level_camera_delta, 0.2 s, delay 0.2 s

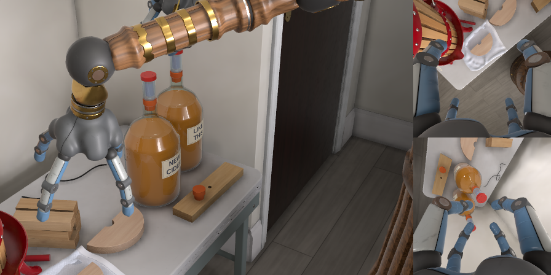R -110 562 1403, -35 90 24, -56 -41 72, 65, tips 0 -42 179, 43 0 179, 0 42 179, -43 0 179. L -239 666 922, -18 97 16, 50 -5 86, 195, tips 0 110 179, 110 0 179, 0 -110 179, -110 0 179. Camera 1084, 0 52 85, 100 -1 0

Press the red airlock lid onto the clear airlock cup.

done
